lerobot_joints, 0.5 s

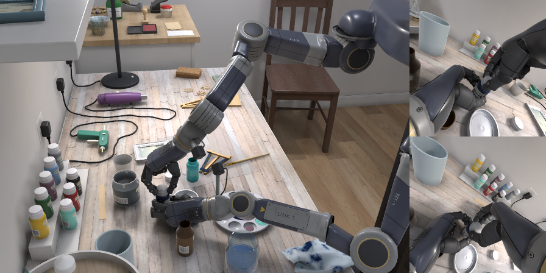R joints 4 95 -116 59 70 -53 73, 657 -7 79, 1 0 -100, 100 -6 1, 23, tips 19 28 124, 23 66 125, 5 66 124, -10 41 57, -22 41 52. L joints 26 37 -71 70 -11 -19 122, 657 -4 34, 43 -80 -41, -89 -46 -2, 29, tips 16 -23 125, 24 -67 125, 7 -67 124, -10 -43 56, -22 -41 51. Torso joints 499. Camera 693 847 768, -14 -84 -53, -99 16 2
{"right_j1.pos": 3.6, "right_j2.pos": 94.6, "right_j3.pos": -115.8, "right_j4.pos": 58.9, "right_j5.pos": 69.9, "right_j6.pos": -53.3, "right_j7.pos": 73.1, "right_grip.pos": 24, "right_thumb_x.pos": 19.3, "right_thumb_y.pos": 27.9, "right_thumb_z.pos": 123.7, "right_index_x.pos": 23.5, "right_index_y.pos": 65.5, "right_index_z.pos": 124.6, "right_middle_x.pos": 5.5, "right_middle_y.pos": 66.5, "right_middle_z.pos": 124.2, "right_ring_x.pos": -10.1, "right_ring_y.pos": 41.3, "right_ring_z.pos": 56.6, "right_little_x.pos": -21.7, "right_little_y.pos": 41.1, "right_little_z.pos": 51.5, "left_j1.pos": 26.2, "left_j2.pos": 36.7, "left_j3.pos": -70.7, "left_j4.pos": 69.9, "left_j5.pos": -11.1, "left_j6.pos": -19.0, "left_j7.pos": 122.4, "left_grip.pos": 30, "left_thumb_x.pos": 16.3, "left_thumb_y.pos": -23.1, "left_thumb_z.pos": 124.8, "left_index_x.pos": 23.8, "left_index_y.pos": -66.9, "left_index_z.pos": 125.4, "left_middle_x.pos": 6.7, "left_middle_y.pos": -67.0, "left_middle_z.pos": 123.8, "left_ring_x.pos": -10.0, "left_ring_y.pos": -43.1, "left_ring_z.pos": 56.1, "left_little_x.pos": -21.6, "left_little_y.pos": -41.4, "left_little_z.pos": 50.9, "t1.pos": 498.7}

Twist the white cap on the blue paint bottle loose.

{"right_j1.pos": 3.8, "right_j2.pos": 94.5, "right_j3.pos": -115.8, "right_j4.pos": 58.8, "right_j5.pos": 69.9, "right_j6.pos": -53.1, "right_j7.pos": 72.6, "right_grip.pos": 33, "right_thumb_x.pos": 22.7, "right_thumb_y.pos": 23.4, "right_thumb_z.pos": 124.1, "right_index_x.pos": 23.6, "right_index_y.pos": 72.0, "right_index_z.pos": 125.9, "right_middle_x.pos": 5.1, "right_middle_y.pos": 68.4, "right_middle_z.pos": 124.4, "right_ring_x.pos": -9.1, "right_ring_y.pos": 40.2, "right_ring_z.pos": 57.6, "right_little_x.pos": -21.0, "right_little_y.pos": 40.4, "right_little_z.pos": 52.0, "left_j1.pos": 26.6, "left_j2.pos": 37.1, "left_j3.pos": -71.4, "left_j4.pos": 69.6, "left_j5.pos": -10.5, "left_j6.pos": -18.4, "left_j7.pos": 122.2, "left_grip.pos": 15, "left_thumb_x.pos": 11.8, "left_thumb_y.pos": -45.6, "left_thumb_z.pos": 118.7, "left_index_x.pos": 22.5, "left_index_y.pos": -57.2, "left_index_z.pos": 123.7, "left_middle_x.pos": 5.8, "left_middle_y.pos": -58.1, "left_middle_z.pos": 121.8, "left_ring_x.pos": -10.0, "left_ring_y.pos": -43.3, "left_ring_z.pos": 56.6, "left_little_x.pos": -21.3, "left_little_y.pos": -41.4, "left_little_z.pos": 51.7, "t1.pos": 498.7}
